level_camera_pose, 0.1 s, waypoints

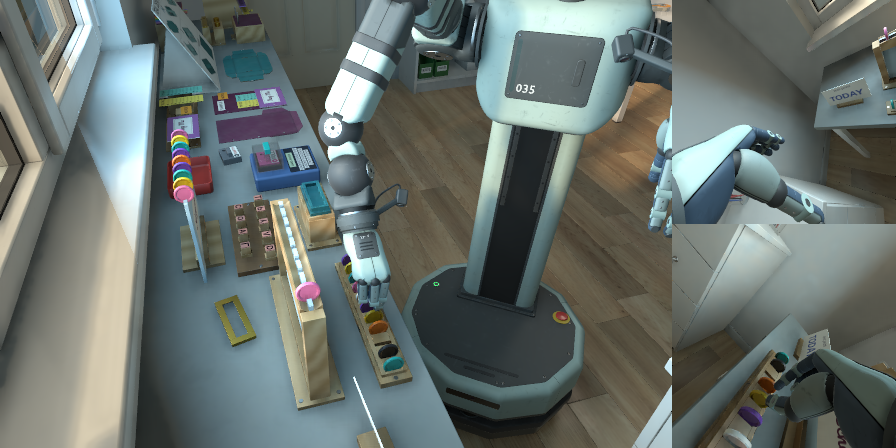R 46 588 555, 1 100 -5, 21 -6 -98, 2, tips 12 29 104, 13 50 105, 5 37 63, -9 34 56. L 339 323 447, 0 100 0, 39 0 92, 81, tips 13 10 103, 18 -89 104, 3 -89 105, -11 -90 102. Base. Camera 1395, -2 62 79, 100 3 0
R511647389501600495521494402002t500500500i500500500m500500500r500500500 L585581362500600500539500592081t500500500i500500500m500500500r500500500 B500500500

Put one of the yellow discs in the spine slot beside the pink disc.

R511648389501600495521495402002m499500500r500499500
